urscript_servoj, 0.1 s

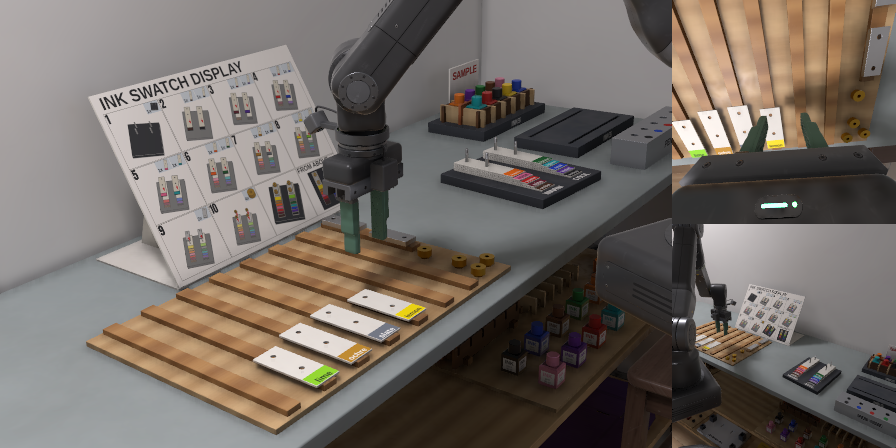R joints -58 45 96 -1 39 38, 357 356 92, 1 -1 -100, 36 -93 1, 47. Torso joints 466. Base. Camera -626 911 566, 82 -43 -37, -48 -88 -4
servoj([-1.0206, 0.7849, 1.6727, -0.0150, 0.6868, 0.6668])
rq_move(147)
set_torso([0.466])
set_base([0.000, 0.000, 0.0000])

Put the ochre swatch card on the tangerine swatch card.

servoj([-1.1195, 0.8089, 1.6133, -0.0007, 0.7185, 0.7472])
set_base([0.000, 0.000, 0.0001])
